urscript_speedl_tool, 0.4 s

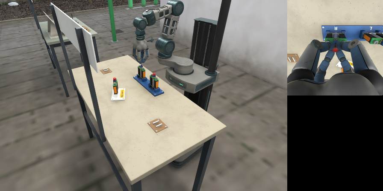R -33 565 1237, 0 100 1, -24 0 -97, 13, tips 0 -15 158, 17 0 157, 0 17 158, -16 0 157. Base. Camera 732, -1 58 81, 100 2 0

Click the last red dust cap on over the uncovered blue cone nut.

speedl(in_tool([0.002, 0.003, 0.007, 0.00, 0.00, 0.00]), a=5)
rq_move(255)
set_thumb([0.000, 0.000, 0.000])
set_index([0.000, 0.000, 0.000])
set_middle([0.000, 0.000, 0.000])
set_ring([0.000, 0.000, 0.000])
set_base([0.000, 0.000, 0.000])
